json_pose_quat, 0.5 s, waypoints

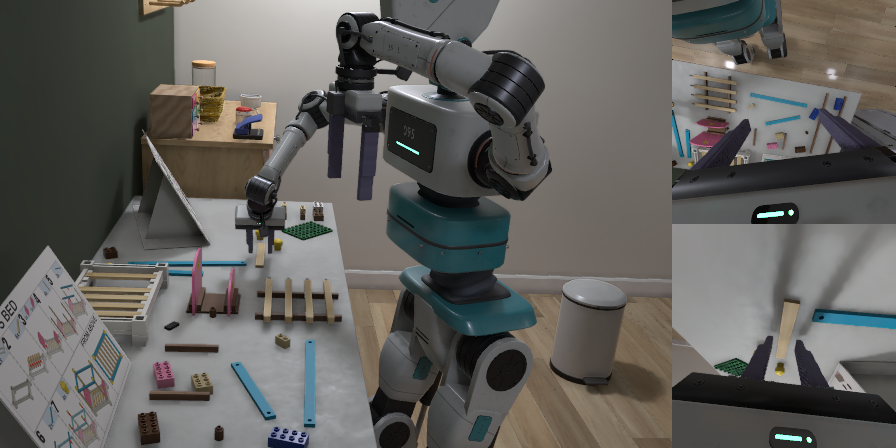R 298 -528 29, -18 -55 -82, 95 -30 -1, 42. L 341 152 418, 0 0 -100, 0 100 0, 128. Base. Camera 840 1294 772, -37 -87 -33, -93 37 6
{"right": {"position": [0.298, -0.528, 0.029], "rotation": [0.175, 0.770, 0.563, -0.245], "gripper": 0.042}, "left": {"position": [0.341, 0.152, 0.418], "rotation": [0.000, 0.000, -1.000, 0.000], "gripper": 0.128}, "base": [0.000, 0.000, 0.000]}

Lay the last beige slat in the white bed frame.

{"right": {"position": [0.295, -0.536, 0.017], "rotation": [0.175, 0.770, 0.563, -0.244]}}
